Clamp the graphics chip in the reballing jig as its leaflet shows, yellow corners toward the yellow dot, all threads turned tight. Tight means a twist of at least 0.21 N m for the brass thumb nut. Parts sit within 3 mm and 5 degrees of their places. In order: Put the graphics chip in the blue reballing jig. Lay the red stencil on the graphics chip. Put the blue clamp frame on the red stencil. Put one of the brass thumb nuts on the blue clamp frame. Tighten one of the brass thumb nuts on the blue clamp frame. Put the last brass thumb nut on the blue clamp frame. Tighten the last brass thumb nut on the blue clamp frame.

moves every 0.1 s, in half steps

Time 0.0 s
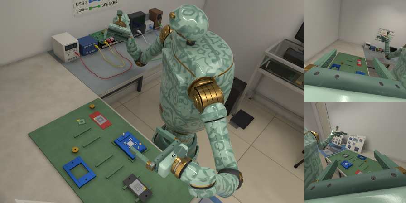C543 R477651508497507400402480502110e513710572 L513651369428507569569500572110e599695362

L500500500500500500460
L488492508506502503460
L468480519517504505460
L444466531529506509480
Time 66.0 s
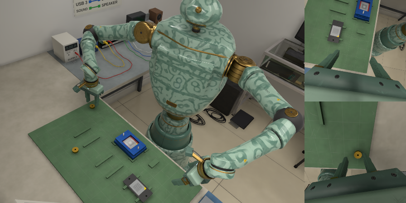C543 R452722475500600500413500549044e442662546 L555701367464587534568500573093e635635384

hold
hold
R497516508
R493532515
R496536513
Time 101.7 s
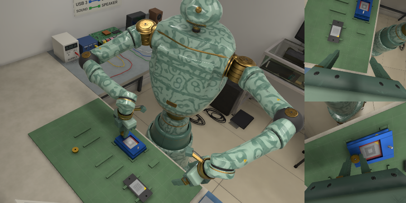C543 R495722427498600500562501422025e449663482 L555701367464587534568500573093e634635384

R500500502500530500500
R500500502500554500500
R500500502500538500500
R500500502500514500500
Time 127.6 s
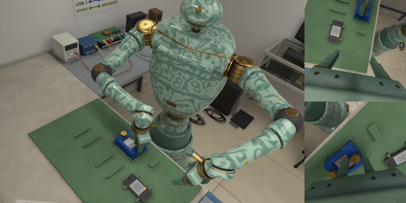C543 R513722410499600500540500408037e466665465 L555701367464587534568500573093e635635384

R500498500500402500500
R500498500500388500500
R500500500500386500500e505522505
R500500500500388500500
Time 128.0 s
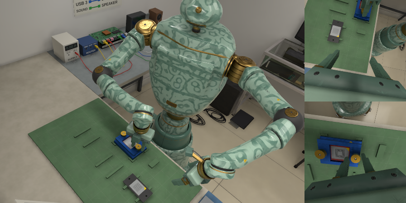C543 R512722410499600500595501468037e467669466 L555701367464587534568500573093e635635384

R502498502500388500500
R502498500500388500500
R500500500500386500500e511522506
R500500500500386500500
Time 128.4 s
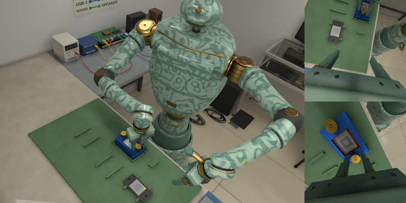C543 R513722409499600500586501550037e469673467 L555701367464587534568500573093e635635384

R502500502500388500500
R502498502500388500500
R500498500498388500500e509520506
R500500500498386500500
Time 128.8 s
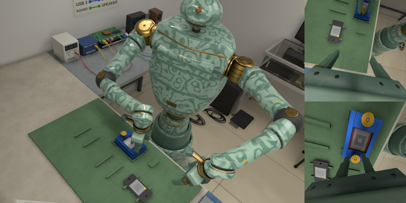C543 R513722410500600500519500598037e470676468 L555701367464587534568500573093e635635384

R500500500500386502500
R500498500500388502500e511518504
R500498500500388500500
R500500502498386500500
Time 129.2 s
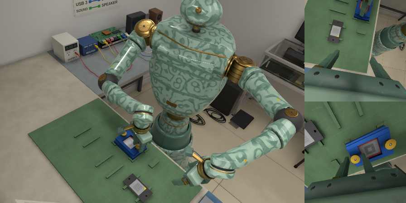C543 R513722409500600500438500579037e473680468 L555701367464587534568500573093e635635384

R500500502498386500500
R502500502500388500500e515518505
R502498500500388500500
R500500500500386502500
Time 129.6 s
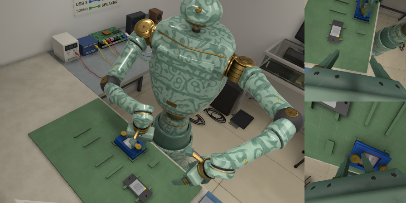C543 R513722410500600500400500505037e475683469 L555701367464587534568500573093e635635384

R500500500498386502500e515518505
R500498500498386500500
R500498502500386500500e504504501
R500500502500386500500
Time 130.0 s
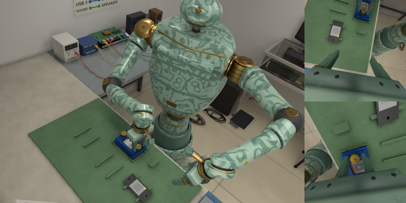C543 R513722410499600500431499427037e478686470 L555701367464587534568500573093e635635384

R500500500500396500500
R502500500500434500500
hold
hold
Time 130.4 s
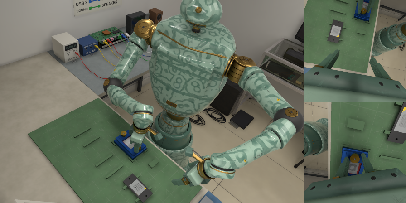C543 R513722409500600500465500406037e479687470 L555701367464587534568500573093e635635384

hold
R500498502500516500463
R500498502500536500500
R498498500500568500500
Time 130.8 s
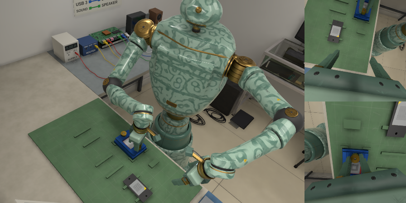C543 R513722410500600500448500415025e478686470 L555701367464587534568500573093e635635384

R500498500500598500500
R500500500500612500500e489486496
R500500500500616500500
R500500500500614500500
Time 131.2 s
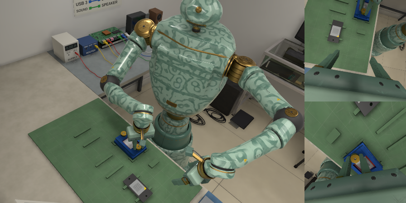C543 R513722410500600499402500482025e475683470 L555700367464587534568500573093e635635384

R498500500500612500500e489486496
R498500500500612500500
R498500500500614500500
R498500500500614500500e491484494
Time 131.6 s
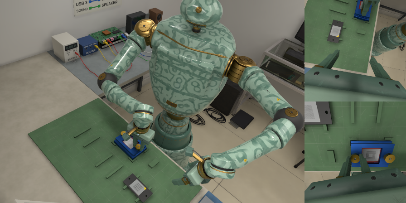C543 R513722410500600499422500562025e472679469 L556701367464587534568500573093e635635384

R498500500500614500500
R498500500502614500500
R498500500502614500500e493486495
R498500500500614500500
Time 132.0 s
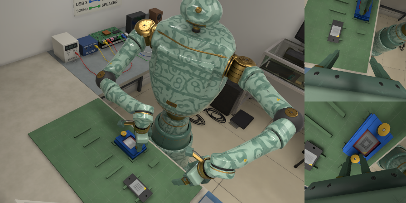C543 R513722410500600499496501600025e470676467 L555701367464587534568500573093e635635384

R498500502500614500500
R498500502500614500500
R498500502502614500500e495484495
R498500502502612500500
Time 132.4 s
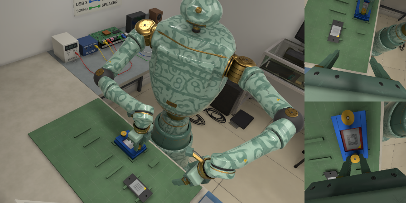C543 R513722409499600499573501568025e468672466 L556701367464587534568500573093e635635384

R498500502500612500500
R498500502500614500500
R498500502502614500500e494486497
R498500502502614500500
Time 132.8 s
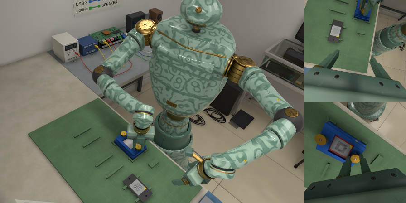C543 R513722409499600500599501489025e467668465 L555701367464587534568500573093e635635384

R500500502500614500500
R500500502500614500500
R500500502500614500500e494486497
R500500502500614500500
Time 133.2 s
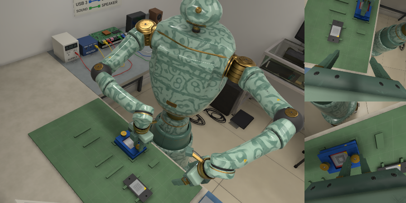C543 R513722409499600500556500417025e466664464 L555701367464587534568500573093e635635384

R500500502500606500500
R500500502500566500500
hold
hold
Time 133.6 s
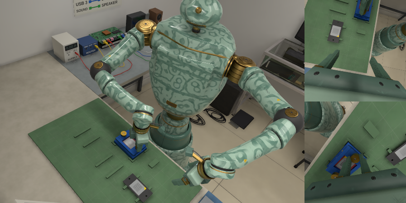C543 R513722409499600499519500402025e465662464 L555701367464587534568500573093e635635384

R500500502500500500500
hold
R500500502500498500512
R500500502500484500500
R500498502500464500500
R500496500500432500500
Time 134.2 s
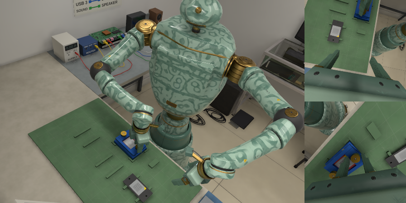C543 R512722410499600499532500405037e465662464 L555701367464587534568500573093e635635384

R502498500500404500500e507520505
R502500500500390500500
R500500502500386500500
R500500502500386500500
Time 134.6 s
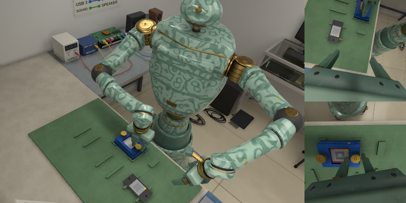C543 R513722410499600500590500456037e466666465 L555701367464587534568500573093e634635384

R500498500500386500500e508522503
R500500500500386500500
R500500500500388500500
R500498500498388500500
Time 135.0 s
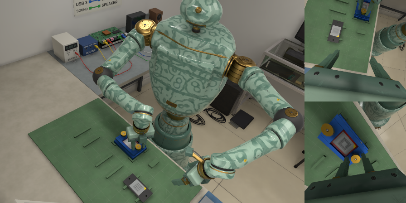C543 R513722410500600500592500539037e468670466 L555701367464587534568500573093e635635384

R500498500498388500500
R502500500500386502500e510520504
R502500502500386502500
R502500502500388500500
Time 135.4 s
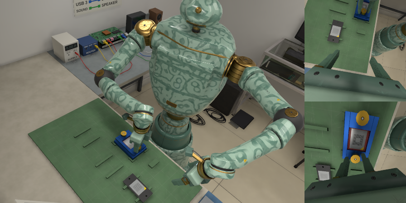C543 R513722410499600500530500595037e469674467 L555701367464587534568500573093e635635384

R500498500500388500500
R500500500500386500500e511520506
R500500500498386500500
R500500502498388500500
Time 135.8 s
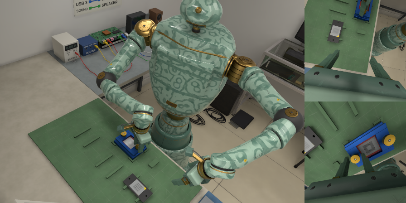C543 R513722409500600500448500585037e471678468 L555701367464587534568500573093e635635384

R500498502500388500500e511516504
R500498500500386500500
R502500500498386500500
R500500500498388502500
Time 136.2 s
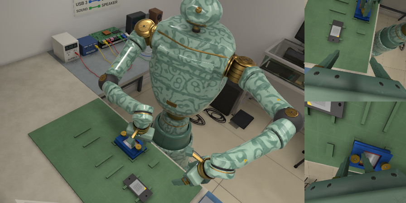C543 R513722410500600500401500516037e473681469 L555701367464587534568500573093e635635384

R500498500498388502500e515518505
R500498500500386500500
R502500502500386500500
R502500502500388500500e515518505
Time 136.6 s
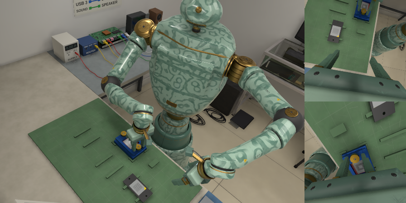C543 R513722410499600500423499436037e476684470 L555701367464587534568500573093e635635384

R500500500500396500500
R500500500500434500500
R500498502500476500500
hold
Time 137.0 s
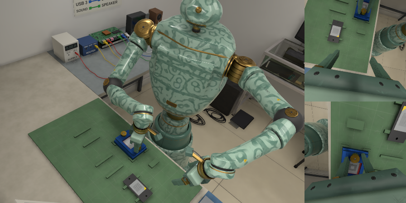C543 R513722410500600500464500407037e478687470 L555701367464587534568500573093e635635384

R500498500
R500500500500504500463
R500500500500516500500
R500500500500534500500
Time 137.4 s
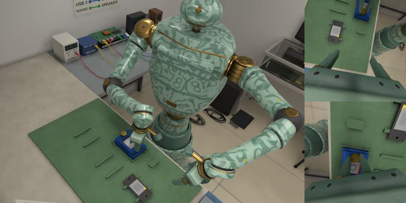C543 R513722410500600500460500408026e478686470 L555701367464587534568500573093e635635384

R500500500500568502500e492494499
R500500500500596502500
R500500500500608500500
R498500500500610500500e488486498
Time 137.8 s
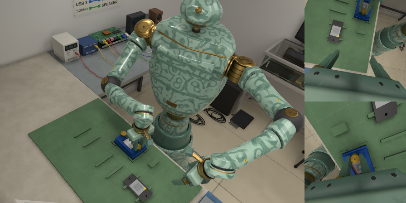C543 R513722410499600500413500450025e476684469 L555701367464587534568500573093e635635384

R498500500500612500500
R498500500500610500500
R498500500500610500500e488486498
R498500500500610500500
